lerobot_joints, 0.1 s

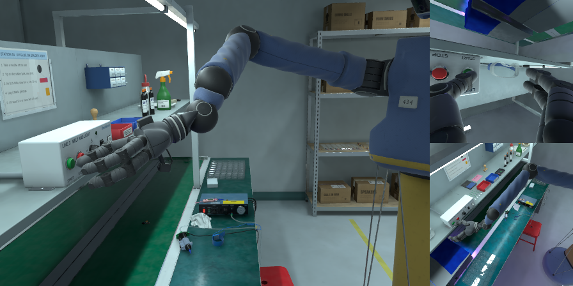R joints 108 24 -123 72 -31 -40 53, 1228 -238 532, 93 -20 -30, 22 98 1, 99, tips 0 -62 177, 15 60 178, -15 60 178. Torso joints 804. Camera 1489 450 722, -64 -74 -21, -75 66 -3
{"j1.pos": 107.8, "j2.pos": 24.5, "j3.pos": -122.7, "j4.pos": 72.4, "j5.pos": -31.3, "j6.pos": -40.3, "j7.pos": 52.6, "grip.pos": 65, "thumb_x.pos": 0.0, "thumb_y.pos": -61.7, "thumb_z.pos": 176.7, "index_x.pos": 15.2, "index_y.pos": 59.6, "index_z.pos": 178.0, "middle_x.pos": -15.2, "middle_y.pos": 59.6, "middle_z.pos": 178.0, "t1.pos": 803.7}

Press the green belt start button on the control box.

{"j1.pos": 107.5, "j2.pos": 24.5, "j3.pos": -123.0, "j4.pos": 71.0, "j5.pos": -30.0, "j6.pos": -39.3, "j7.pos": 51.5, "grip.pos": 65, "thumb_x.pos": 0.0, "thumb_y.pos": -61.4, "thumb_z.pos": 176.7, "index_x.pos": 15.2, "index_y.pos": 59.9, "index_z.pos": 178.0, "middle_x.pos": -15.2, "middle_y.pos": 59.9, "middle_z.pos": 178.0, "t1.pos": 803.5}
